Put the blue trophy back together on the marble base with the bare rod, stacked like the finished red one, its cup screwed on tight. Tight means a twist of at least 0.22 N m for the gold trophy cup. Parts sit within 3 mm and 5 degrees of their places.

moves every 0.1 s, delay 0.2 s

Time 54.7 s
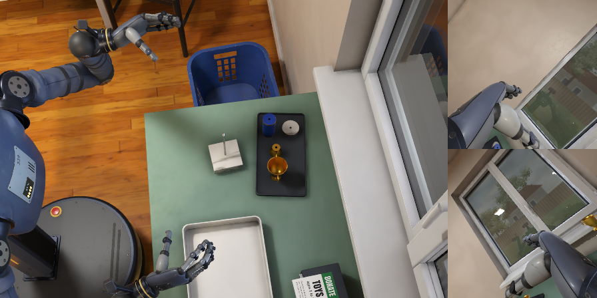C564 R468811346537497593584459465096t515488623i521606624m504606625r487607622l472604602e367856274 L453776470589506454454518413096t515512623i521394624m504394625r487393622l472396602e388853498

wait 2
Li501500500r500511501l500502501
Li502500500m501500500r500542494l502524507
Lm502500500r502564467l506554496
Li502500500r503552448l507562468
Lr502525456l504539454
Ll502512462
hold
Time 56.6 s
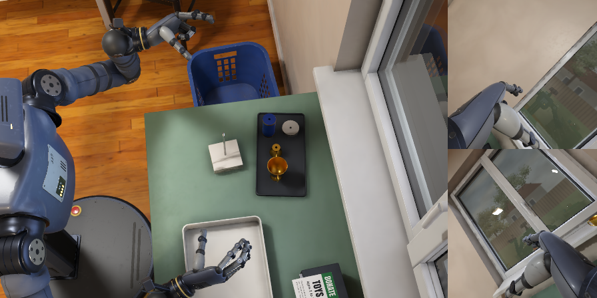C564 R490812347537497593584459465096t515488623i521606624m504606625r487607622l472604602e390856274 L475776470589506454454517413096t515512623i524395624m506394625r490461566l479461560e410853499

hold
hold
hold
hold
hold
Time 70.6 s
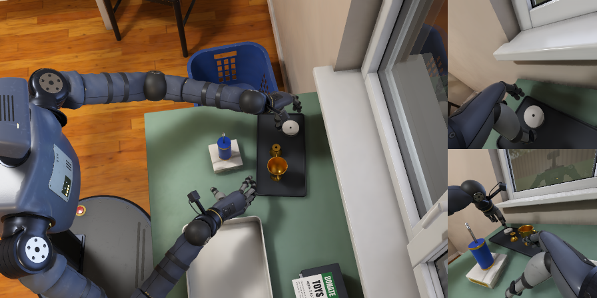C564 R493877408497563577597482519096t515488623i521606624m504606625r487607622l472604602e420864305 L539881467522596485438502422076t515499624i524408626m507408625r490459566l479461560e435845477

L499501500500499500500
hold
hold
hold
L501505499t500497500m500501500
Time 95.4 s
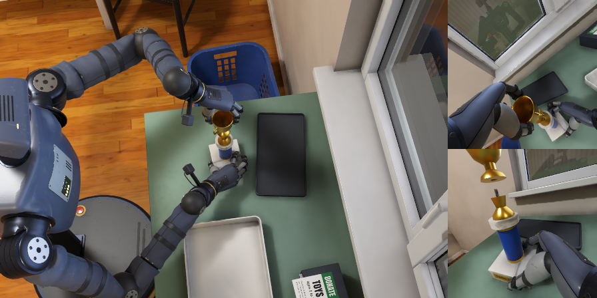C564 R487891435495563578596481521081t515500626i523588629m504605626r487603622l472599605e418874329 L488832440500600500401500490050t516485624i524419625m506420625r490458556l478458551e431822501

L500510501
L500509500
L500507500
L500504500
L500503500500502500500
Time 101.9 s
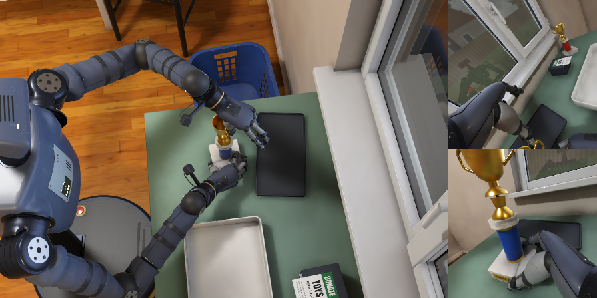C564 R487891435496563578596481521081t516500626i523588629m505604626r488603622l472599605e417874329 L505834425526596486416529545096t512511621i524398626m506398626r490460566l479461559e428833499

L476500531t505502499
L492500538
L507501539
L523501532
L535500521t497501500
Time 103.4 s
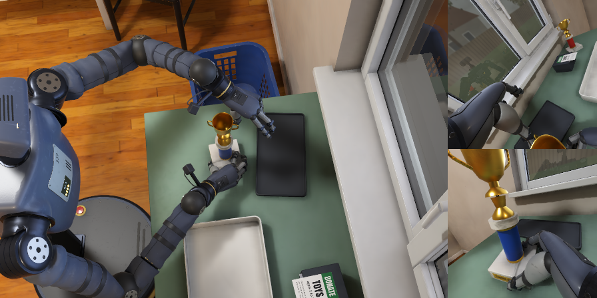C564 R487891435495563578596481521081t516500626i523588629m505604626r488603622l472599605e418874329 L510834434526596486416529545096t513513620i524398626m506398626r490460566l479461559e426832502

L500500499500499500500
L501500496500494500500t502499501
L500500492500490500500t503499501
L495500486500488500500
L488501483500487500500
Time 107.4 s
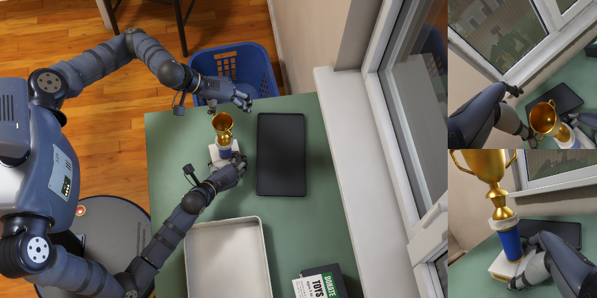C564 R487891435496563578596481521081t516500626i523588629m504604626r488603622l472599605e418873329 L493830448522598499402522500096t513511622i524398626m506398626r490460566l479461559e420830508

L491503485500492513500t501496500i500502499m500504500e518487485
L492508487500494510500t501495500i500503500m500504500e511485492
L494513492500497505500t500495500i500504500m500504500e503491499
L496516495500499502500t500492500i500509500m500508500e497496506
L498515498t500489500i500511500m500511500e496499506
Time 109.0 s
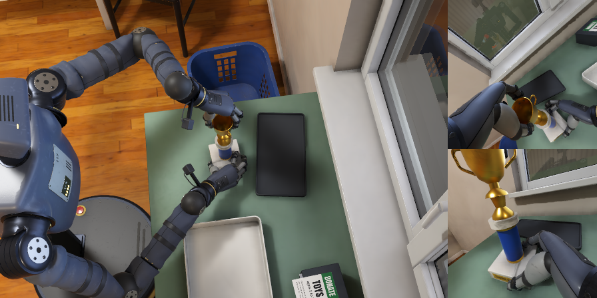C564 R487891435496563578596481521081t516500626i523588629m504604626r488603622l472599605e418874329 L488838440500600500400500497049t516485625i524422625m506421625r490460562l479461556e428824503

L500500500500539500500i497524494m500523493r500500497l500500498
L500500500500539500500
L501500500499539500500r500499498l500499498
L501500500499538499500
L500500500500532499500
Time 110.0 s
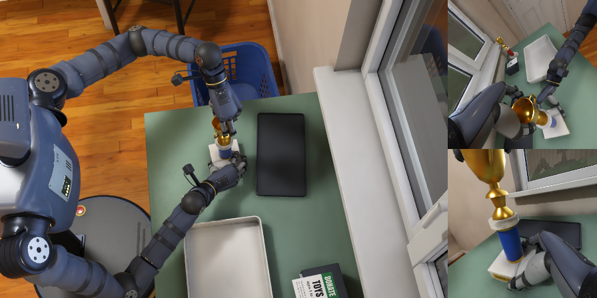C564 R487891435496563578596481521081t516500626i523588629m504604626r488603622l472599605e417874329 L488838440500600500459500591049t520486625i523423625m505423625r490458557l478459552e425825506

Lt494457486i499523495m501520494r500499499
L499500499500504500500
Lt491456486m501519494
hold
Lt490456486
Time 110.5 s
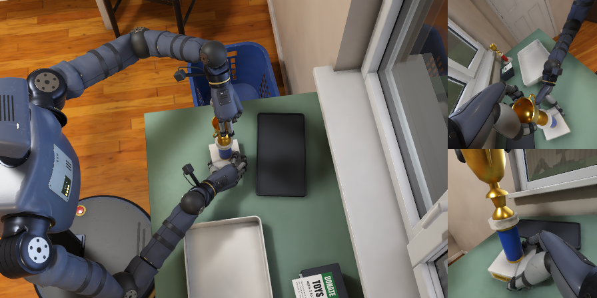C564 R487891435497563578596481520081t517500626i523588629m504604626r488603622l472599605e417874329 L488838440500600500471500596049t522487625i523423625m505423625r490457556l478458551e427825504

hold
Lt489456485
hold
Lt495466492i500517497m501514496
L499499499500500500500t496488499i500506500m501505499
Rt499527501i496497500m502484501r502490502 L499499499500498500500t501501500i500499500m500499500
R501500501t499509501i499499500m501495501r501497501 L499498499500498500500t500502500i500498500m500498500
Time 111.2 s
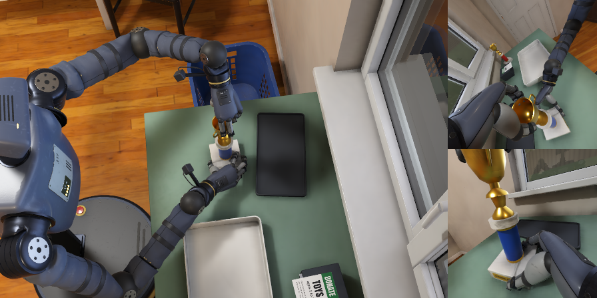C564 R487891435497563578596480519081t517500626i523589629m504604626r488602622l472599605e416875330 L488838440500600500471500596049t521487625i523423625m505423625r490457556l478458551e427825504

R502499501t500499500i500501500m500499500r500501500l500501500 L499497500500498500500t501502500i500496500m500497500
R503499501t501498500i500503500m500499500r500502500l500502499 L499493500t501503500i500496500m500496500
R503499500t501499500m500499500l500503499 L499488501500499500500t497505500i500493500m501493500r500502503l500501503
R503498496 L495480501t496511499i500486499m501485499r500502506
R504496490 L489473502499500499500t495515499i500484500m501482499r500501505l501502506
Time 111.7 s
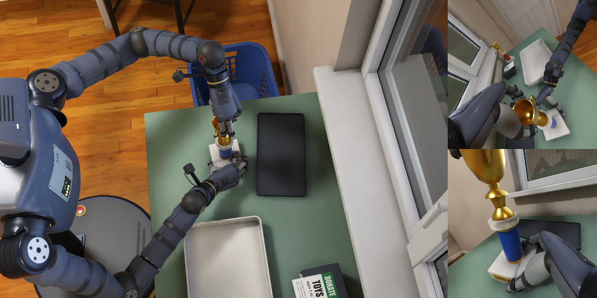C564 R488891436496563578596481520086t516495625i523588629m504604626r487604622l472598605e418874330 L488836440500600500466500594057t522491625i523419626m505419626r490457556l478458551e427825504

R505493480t500504501 L477475504493501494500t496511500m501487500r500500503e483496519
R506489473t497499500i498514497m500498499r500498499 L465481505488502491500r500500502l500500503
R506482470t497504501i498512497m500501499r500495499l500499501 L460486507486502490500m500499500r500500502l500500502
R506475469t498511502i498506499m500500499 L463488507486501489500r500500502l500500502
R505475470t499497499i500505498r500501500l500501500 L467490505487501490500r500500502
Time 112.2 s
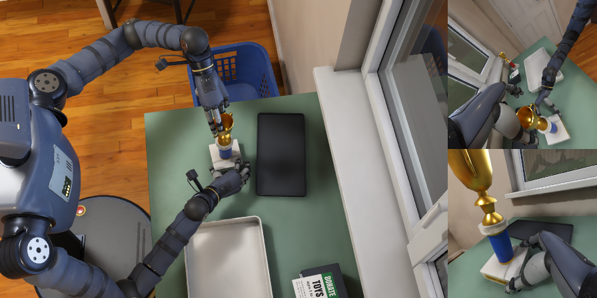C564 R490888428495563577596482521088t518494625i522591628m504603626r487604622l472601604e420871323 L478824440508599491468512594091t516507624i523401626m506400625r490459562l479461557e420822511

R505477474m500499500 L472492504489502493500r500500502
R503483483i500504499 L480494503493501496500r500500502
R502491491 L488496502496501498500
R502496495 L494498501498501499500
R501498498 L498500500
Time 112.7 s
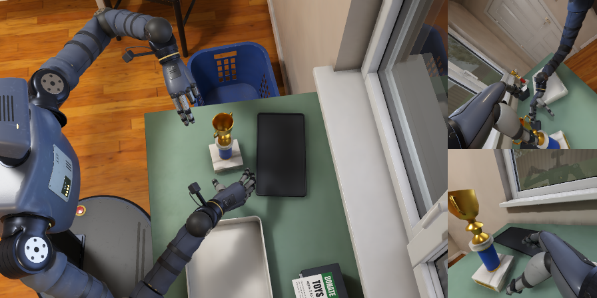C564 R493877414495563577596482521093t515493625i521601625m504603625r487603621l472601604e423865309 L463818442524593471474535590090t515506625i523401626m506400625r490459565l478461559e398825524

hold
hold
hold
hold
hold
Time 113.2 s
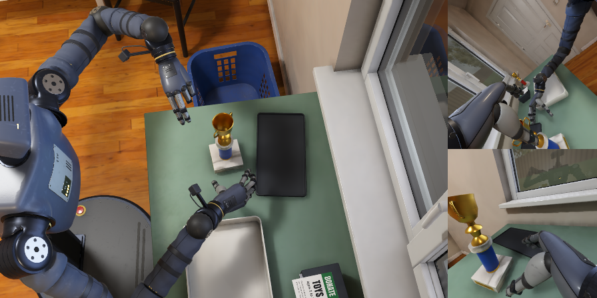C564 R494875413495563577596482521096t515491624i521602625m504603625r487603621l472602604e423864308 L460818442525591469475538589090t515506625i523401626m506400625r490459566l478461559e395824525

hold
hold
hold
hold
hold
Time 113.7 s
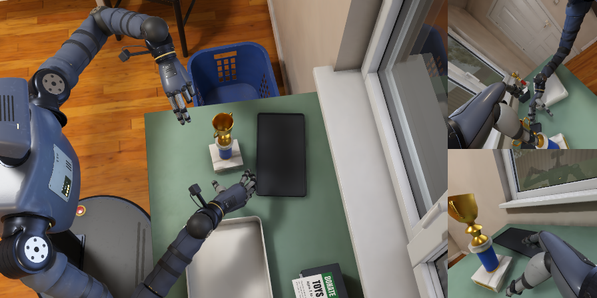C564 R494875413495563577596482521096t515491624i521602625m504603625r487603621l472602604e423864308 L460818442525592469475537589090t515506625i523401626m506400625r490459566l478461559e395824524

done
